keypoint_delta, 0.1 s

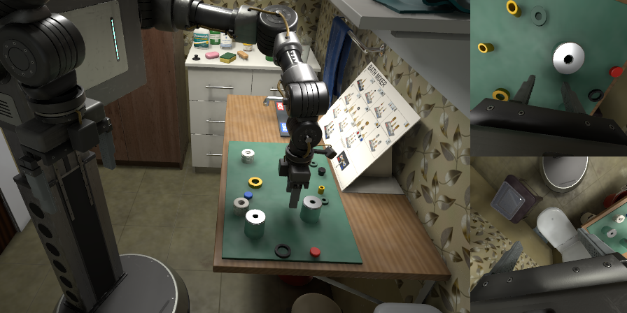R -229 351 416, 0 100 0, 44 0 90, 110. L 175 615 694, 0 100 0, -1 0 -100, 52. Base. Camera 1561, 2 58 82, 100 -4 0

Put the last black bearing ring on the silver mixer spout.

R500500500500500500500500500 L491501442501500499501500499 B500500500
